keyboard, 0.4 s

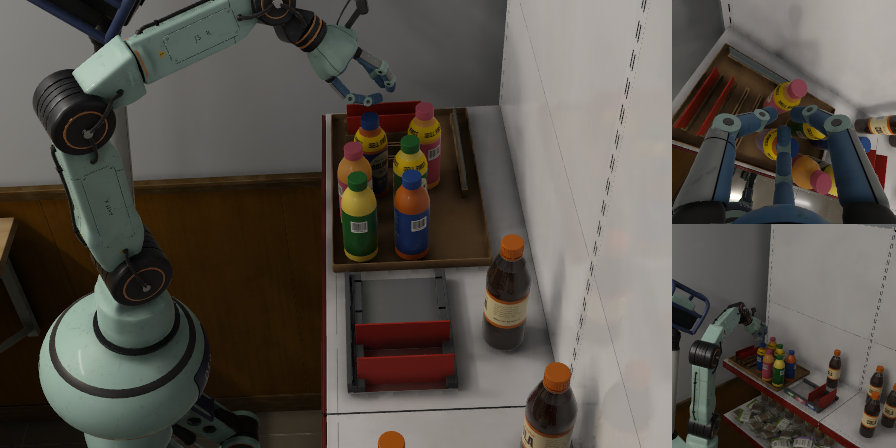R 23 987 1320, 70 71 0, 2 -1 -100, 18, tips 0 -17 147, 14 8 147, -14 8 147. Base. Camera 1199, -4 70 71, 100 6 0

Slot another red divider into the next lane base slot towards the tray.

> a3 f55 w69 j1 x1
